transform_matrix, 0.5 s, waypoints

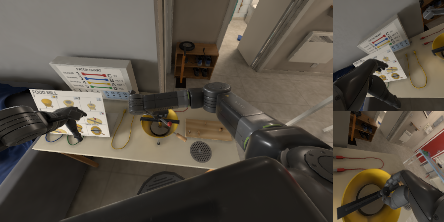R 430 -81 898, 0 0 -100, 35 -94 1, 20, tips 15 29 124, 23 65 126, 6 62 124, -11 43 56, -22 42 51. L 384 254 1028, 0 0 -100, -100 0 0, 96, tips 15 12 123, 21 -106 124, 4 -106 125, -13 -107 122, -28 -104 102. Base. Head -16 54. Camera 60 -18 1467, 56 -16 -81, -27 -96 0
right matrix: 0.937 0.351 0.004 0.430 0.351 -0.937 -0.005 -0.081 0.003 0.006 -1.000 0.898; gripper: 0.020; thumb: 0.015 0.029 0.124; index: 0.023 0.065 0.126; middle: 0.006 0.062 0.124; ring: -0.011 0.043 0.056; little: -0.022 0.042 0.051
left matrix: 0.003 -1.000 0.001 0.384 -1.000 -0.003 -0.002 0.254 0.002 -0.001 -1.000 1.028; gripper: 0.096; thumb: 0.015 0.012 0.123; index: 0.021 -0.106 0.124; middle: 0.004 -0.106 0.125; ring: -0.013 -0.107 0.122; little: -0.028 -0.104 0.102
base: 0.000 0.000 0.000
head: -0.273 0.947

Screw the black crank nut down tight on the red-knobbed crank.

right matrix: 0.999 0.042 -0.003 0.431 0.042 -0.999 -0.006 -0.080 -0.003 0.006 -1.000 0.895; gripper: 0.004; thumb: 0.022 0.049 0.118; index: 0.021 0.051 0.122; middle: 0.006 0.057 0.123
left matrix: 0.002 -1.000 0.001 0.385 -1.000 -0.002 -0.003 0.254 0.003 -0.001 -1.000 1.028
head: -0.273 0.946
